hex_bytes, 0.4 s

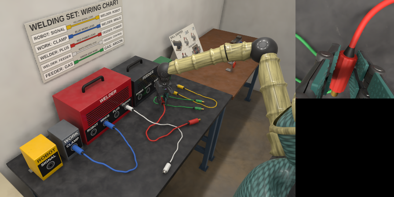R 87 848 1113, -3 99 12, -96 1 -30, 26. Base. Camera 932, 0 60 80, 100 0 0

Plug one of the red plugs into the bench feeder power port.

689A0B88773E8121F9FF1800800800
